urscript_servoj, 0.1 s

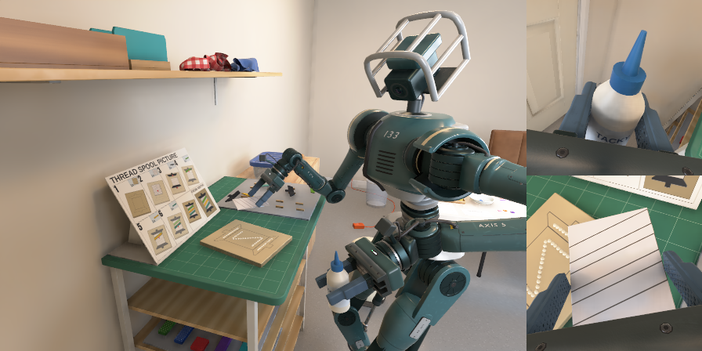R joints 14 22 -12 127 -160 88 15, 491 -203 103, 69 14 -71, 19 -98 -1, 99. L joints 88 111 -111 139 0 -37 -94, 404 427 172, 91 14 -38, 15 -99 0, 38. Torso joints 424. Base. Camera 573 898 550, -10 -95 -31, -99 10 0
servoj([0.2417, 0.3833, -0.2063, 2.2095, -2.7967, 1.5414, 0.2552]) # right
rq_move(26) # right
servoj([1.5355, 1.9412, -1.9335, 2.4266, -0.0007, -0.6479, -1.6417]) # left
rq_move(166) # left
set_torso([0.424])
set_base([0.000, 0.000, 0.0000])

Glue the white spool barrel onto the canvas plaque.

servoj([0.4164, 0.5311, -0.5146, 2.1744, -2.8707, 1.5506, 0.6604]) # right
rq_move(49) # right
servoj([1.5367, 1.9406, -1.9370, 2.4257, -0.0049, -0.6471, -1.6391]) # left
rq_move(189) # left
